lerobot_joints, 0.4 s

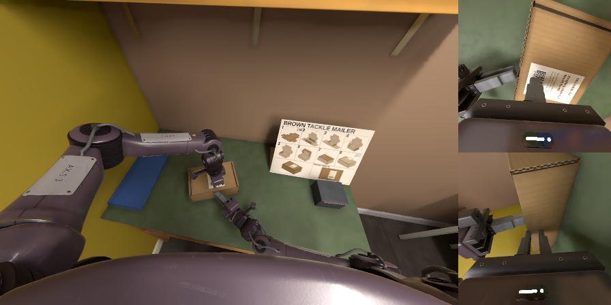R joints 10 27 -80 84 33 8 -55, 410 64 67, 72 68 -17, -19 -4 -98, 15. L joints 77 21 -107 84 -67 -11 86, 464 77 89, 1 0 -100, 92 39 1, 0. Torso joints 905. Base. Head 2 52. Camera 130 3 759, 61 2 -79, 4 -100 0
{"right_j1.pos": 10.3, "right_j2.pos": 27.4, "right_j3.pos": -79.8, "right_j4.pos": 84.2, "right_j5.pos": 32.5, "right_j6.pos": 7.8, "right_j7.pos": -54.7, "right_grip.pos": 14, "left_j1.pos": 77.0, "left_j2.pos": 21.4, "left_j3.pos": -106.9, "left_j4.pos": 84.3, "left_j5.pos": -66.9, "left_j6.pos": -10.8, "left_j7.pos": 86.0, "left_grip.pos": 0, "t1.pos": 904.8, "forward.pos": 0.0, "left.pos": 0.0, "turn_left.pos": 0.0, "pan.pos": 2.0, "tilt.pos": 51.9}

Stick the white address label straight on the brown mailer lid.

{"right_j1.pos": 10.0, "right_j2.pos": 29.1, "right_j3.pos": -79.7, "right_j4.pos": 85.8, "right_j5.pos": 32.7, "right_j6.pos": 7.8, "right_j7.pos": -54.6, "right_grip.pos": 14, "left_j1.pos": 77.4, "left_j2.pos": 21.8, "left_j3.pos": -106.3, "left_j4.pos": 85.7, "left_j5.pos": -68.1, "left_j6.pos": -10.2, "left_j7.pos": 86.7, "left_grip.pos": 0, "t1.pos": 904.9, "forward.pos": 0.0, "left.pos": 0.0, "turn_left.pos": 0.0, "pan.pos": 2.1, "tilt.pos": 51.9}
